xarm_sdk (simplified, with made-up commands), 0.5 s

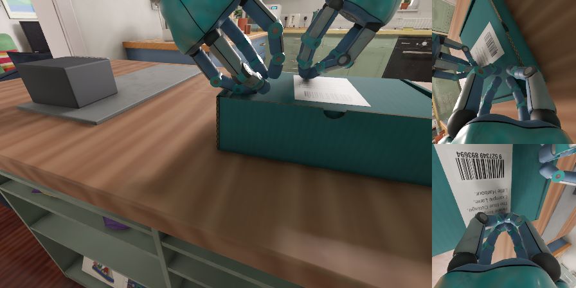R 499 8 927, -2 43 -90, 68 67 30, 0, tips 0 -5 120, 4 0 123, 0 6 121, -5 0 121. L 407 65 932, 33 -62 -71, -94 -23 -24, 16, tips 0 15 123, 14 0 123, 0 -15 124, -14 0 123. Base. Head 20 31. Camera 162 31 988, 80 29 -52, 34 -94 0
right.set_servo_cartesian([499.3, 7.6, 927.4, 161.3, -18.1, 140.6])
right.set_gripper_position(0)
right.move_thumb(0.0, -5.4, 119.7)
right.move_index(4.1, 0.0, 122.8)
right.move_middle(0.0, 5.9, 121.1)
right.move_ring(-4.7, 0.0, 121.4)
left.set_servo_cartesian([406.8, 64.5, 932.4, -161.0, -41.4, -89.4])
left.set_gripper_position(111)
left.move_thumb(0.0, 15.1, 123.0)
left.move_index(14.3, 0.0, 122.9)
left.move_middle(0.0, -14.8, 123.6)
left.move_ring(-14.4, 0.0, 123.2)
base.move(0.0, 0.0, 0.0)
head.move(20.1, 31.4)

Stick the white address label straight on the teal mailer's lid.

right.set_servo_cartesian([502.1, 5.4, 926.7, 161.2, -18.1, 140.6])
right.move_thumb(0.0, 15.5, 104.3)
right.move_index(-31.0, 0.0, 88.1)
right.move_middle(0.0, -28.0, 90.3)
right.move_ring(27.7, 0.0, 90.7)
left.set_servo_cartesian([407.6, 64.5, 932.1, -161.0, -41.4, -89.4])
left.set_gripper_position(113)
left.move_thumb(0.0, 15.0, 123.0)
left.move_index(14.0, 0.0, 123.2)
left.move_middle(0.0, -14.7, 123.6)
left.move_ring(-24.3, 0.0, 126.1)
base.move(0.2, 0.0, 0.0)
